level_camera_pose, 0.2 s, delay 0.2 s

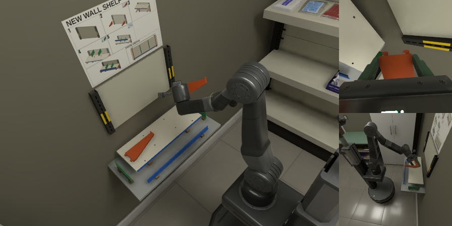R -62 830 941, -11 66 74, -13 -75 65, 75. Base. Camera 1858, -9 72 69, 99 13 0
R485708485489566574487425565075 B500500500

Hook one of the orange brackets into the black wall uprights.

R485703494499543590495410543065
